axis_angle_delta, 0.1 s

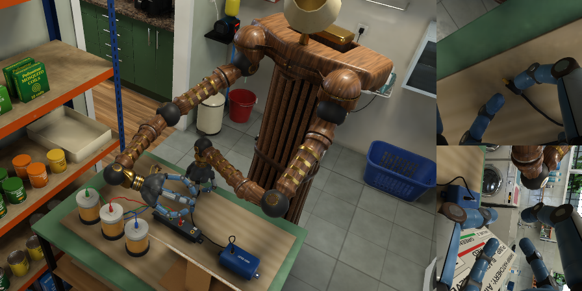R 710 79 313, -61 73 -30, 41 61 68, 56, tips 0 -38 179, 38 0 179, 0 38 179, -38 0 179. L 453 -113 29, 0 0 -100, -57 82 0, 28, tips 0 24 163, 146 0 158, 0 -24 163, -146 0 157. Base. Camera 1339 731 1364, -58 -50 -65, -71 69 11

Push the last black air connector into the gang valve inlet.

right position: 0.0 0.0 0.0; rotation: -0.94 -0.34 0.03 0.1; gripper: 5.6; thumb: 0.0 0.0 0.0; index: 0.0 0.0 0.0; middle: 0.0 0.0 0.0; ring: 0.0 0.0 0.0
left position: 0.0 0.0 -1.5; rotation: -0.83 -0.55 0.08 0.2; gripper: 2.8; thumb: 0.0 0.0 0.0; index: 0.0 0.0 0.0; middle: 0.0 0.0 0.0; ring: 0.0 0.0 0.0
base: 0.0 0.0 0.0
